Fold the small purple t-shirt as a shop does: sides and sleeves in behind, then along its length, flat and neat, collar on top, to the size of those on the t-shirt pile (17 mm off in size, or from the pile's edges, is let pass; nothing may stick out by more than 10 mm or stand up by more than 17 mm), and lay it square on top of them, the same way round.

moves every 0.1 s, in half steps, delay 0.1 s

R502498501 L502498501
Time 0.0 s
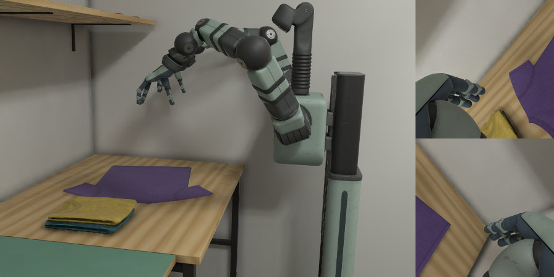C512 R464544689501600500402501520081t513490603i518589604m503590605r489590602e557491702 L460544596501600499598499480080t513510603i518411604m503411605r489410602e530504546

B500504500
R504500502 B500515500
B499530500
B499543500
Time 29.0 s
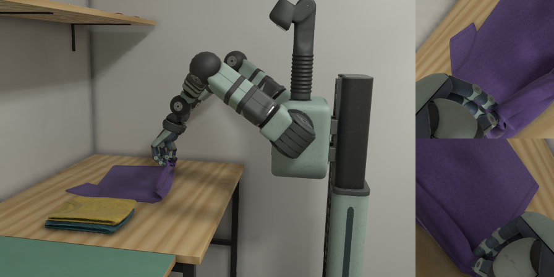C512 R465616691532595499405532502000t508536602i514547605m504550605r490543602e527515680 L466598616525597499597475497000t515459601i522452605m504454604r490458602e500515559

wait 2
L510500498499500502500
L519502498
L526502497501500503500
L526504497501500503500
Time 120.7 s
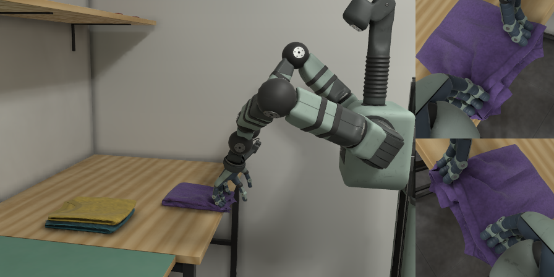C512 R529616605534593483406533493060t512503604i518576605m503576605r490576602e575506635 L523617575537593503584467457060t512497604i518424605m503424605r489424602e541529505

R518502495 L518502495
R512502497 L512500497
hold
hold
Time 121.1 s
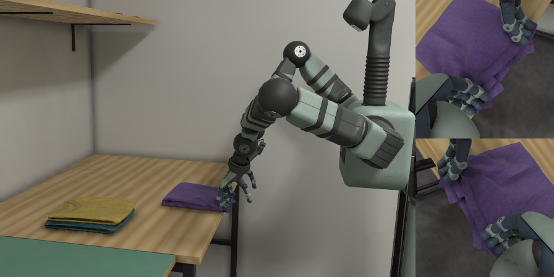C512 R532617605534593483406533493060t512503604i518576605m503576605r490576602e576506635 L526617574537593503584467457060t512497604i518424605m503424605r489424602e541529504

R502498501
hold
Rt500499500 Lt500501500r500499500
R507496499501500503500 L507496499501500503500
R512494499501500507500 L512494499502500505500i500499500m500499500
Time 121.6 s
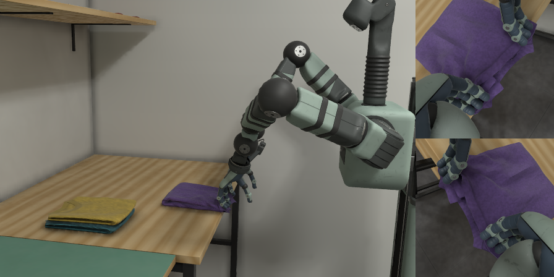C512 R532617605533593483406532493061t512503604i518576605m503576605r490576602e576505635 L526617574537593503584468456060t512497604i518424605m503424605r489423602e541528504

R517492497500500509500t500499500i500501500m500501500r500501500 L514492498502500510500t500501500
R517490497502500510500 L517490497502500510500t500502500i500498500m500498500r500499500
R517490497502500510500t500498500i500502500m500502500r500502500 L518490495502500510500
R517490497502500510500t500499500i500501500m500501500r500501500 L518490495501500512500r500498500e504498493
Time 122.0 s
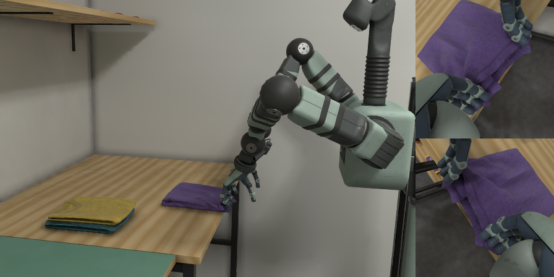C512 R535615604526595484403525493063t512501604i518577605m503577605r489578602e579503634 L529615573529595505586475456064t512499604i518422605m503422605r489422602e543527502

R517492497502500510500t500498500i500502500m500502500r500502500 L517492497502500510500i500499500m500499500
R514494498502500510500 L513494500503500508500
L507496499
R503498499
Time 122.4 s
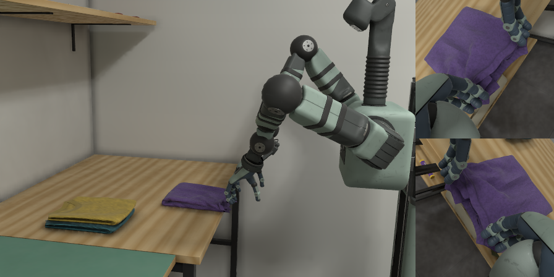C512 R537614604520597485402520493066t512500604i518578605m503579605r489579602e581501633 L531614573525597506587480456065t512500604i518422605m503422605r489421602e543526501

hold
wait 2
R502498501 L502498501
R499498502 L499498502 B498500500
R495500502 L495498502 B497500500
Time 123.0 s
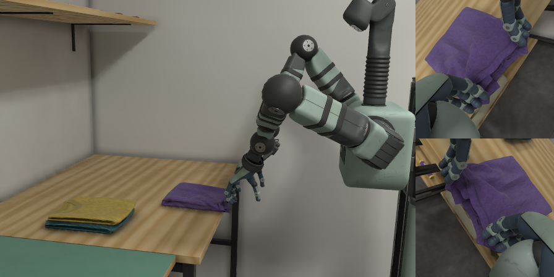C512 R537614604521597485402520493066t512500604i518578605m503579605r489579602e581501633 L531614573525597506587480456065t512500604i518422605m503422605r489421602e543526501

R492500503 L493498501 B495500500
R490498502 L492498503 B494500500
R489498504 L489500504 B493500500
R487498505 L487500505 B492500500
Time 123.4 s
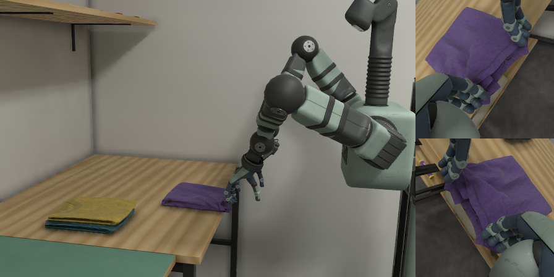C512 R537614604521597485402520493066t512500604i518578605m503579605r489579602e583502632 L531614573525597506587480456065t512500604i518422605m503422605r489421602e546527501

R482500505 L482498505 B491500500
R480498504 L479498506 B490501501
R480498504 L479498506 B489501501
R478500505 L478500505 B488500500
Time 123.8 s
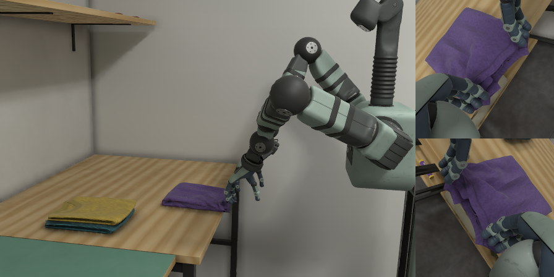C512 R537614603521597485402520493066t512500604i518578605m503579605r489579602e585503632 L530614573525597506587480456065t512500604i518422605m503422605r489421602e549527501

R475498506 L477498506 B487500500
R474498507 L474498507 B486500500
R474498507 L472498507 B485500500
R472498507 L472498507 B484500501
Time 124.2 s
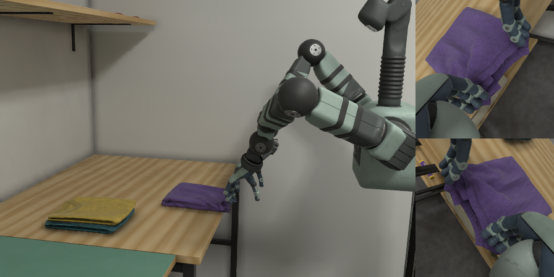C512 R536614604521597485402520493066t512500604i518578605m503579605r489579602e589505631 L530614573525597506587480456065t512500604i518422605m503422605r489421602e554528501

R470498507 L471498508 B484501501
R468498507 L470498507 B484501500
R468500507 L468498507 B483500500
R467500508 L468500507 B483500500
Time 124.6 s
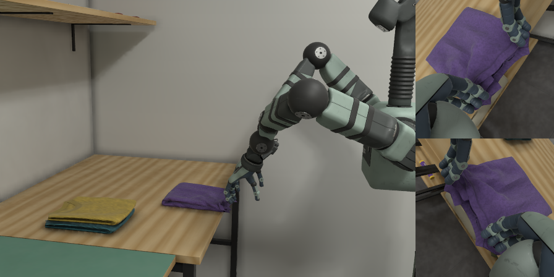C512 R536614603521597485402520493066t512500604i518578605m503579605r489579602e593508630 L530614573525597506588480456065t512500604i518422605m503422605r489421602e560529502

R469498509 L467498508 B483500501
R468498507 L467498508 B483500501
R468498507 L468498507 B483500501
R468498507 L470498507 B483501500
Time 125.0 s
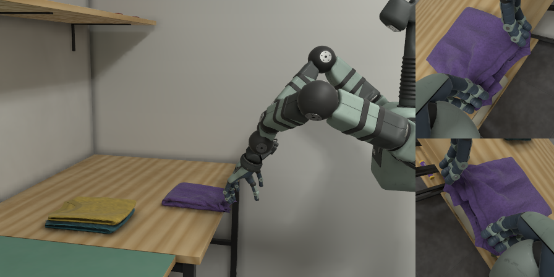C512 R536614603521597486402520493066t512500604i518578605m503579605r489579602e598511629 L530614573525597506588480456065t512500604i518422605m503422605r489421602e567530503

R468498507 L470498507e492514516 B483501500
R470498507 L470498507e490518515 B484500500
R470498507 L468498507e493512519 B484500500
R470500507 L471498508e494508522 B484500500
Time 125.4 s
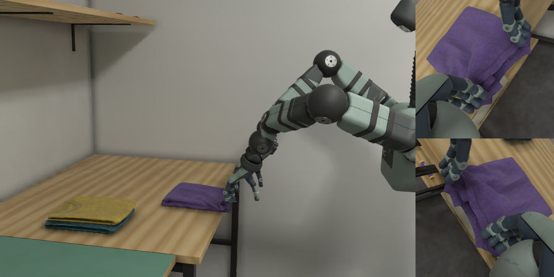C512 R536614603521597486402520493066t512500604i518578605m503579605r489579602e602514627 L530614572525597506588480456065t512500604i518422605m503422605r489421602e572532505

R472500507 L472498507 B485500500
R476498504 L475496506 B486500501
R476498504 L475498506 B487501501
R478498505 L478500505 B487501500
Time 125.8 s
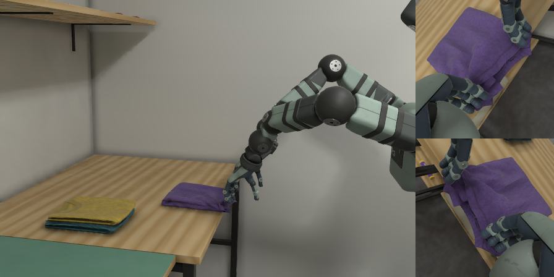C512 R536614603521597486402520492066t512500604i518578605m503579605r489579602e605518626 L530614572525597506588480457065t512500604i518422605m503422605r489421602e577534508

R479498506 L479500503 B488500500
R481498506 L482498505 B490500500
R482498505 L482496505 B491500500
R485500504 L485498504 B492500500
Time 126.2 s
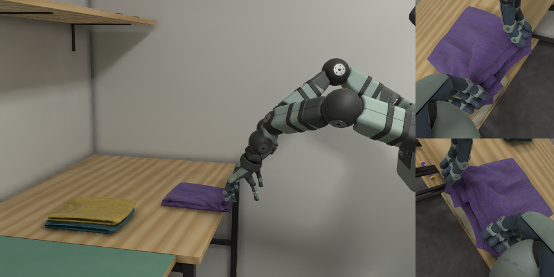C512 R535614603521597486402520493066t512500604i518578605m503579605r489579602e608521624 L529614572525597506588480457065t512500604i518422605m503422605r489421602e581535510

R488500503 L488500503 B492500501
R490498502 L492498503 B494500500
R493496501 L495498502 B495500500
R496498503 L495498502 B497500500
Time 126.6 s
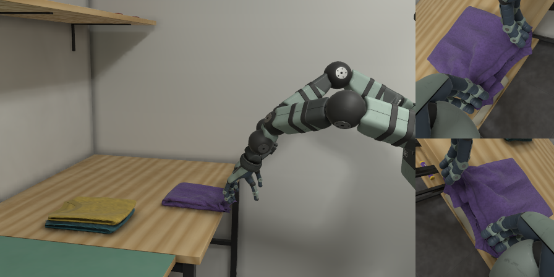C512 R536614603521597486402520492066t512500604i518578605m503579605r489579602e610522624 L530614572525597506588480457065t512500604i518422605m503422605r489421602e584536511

R496500503 B498500500
L500498500
hold
hold
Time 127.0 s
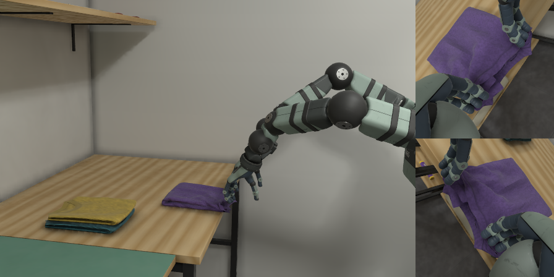C512 R535614603521597486402520493066t512500604i518578605m503579605r489579602e610523624 L529614572525597506588480457065t512500604i518422605m503422605r489421602e584536512

R505502503500502513500 L505502498505498512500
R509504504498504526500 L508504497511496523500t500501500m500499500
R512504503498504532500 L510504498515496529500
R510504503498504532500 L509504500515496529500
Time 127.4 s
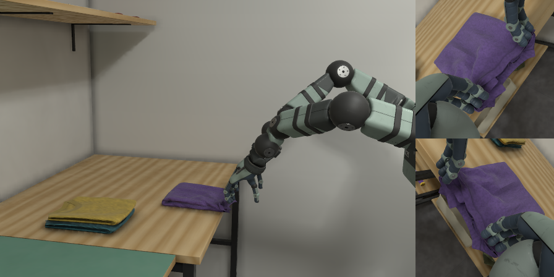C512 R536615604502599484400502495066t512500604i518579605m503579605r489579602e612520626 L530615572509599514591498458066t512500604i518422605m503421605r489421602e584536504

R507506504497506530500 L507508499514496527500
R505506504498506528500t500499500i500501500 L504508500513496524500i500499500r500499500
R505506503498504528500 L504506500513496524500
R505506503498504528500 L504506500512496526500
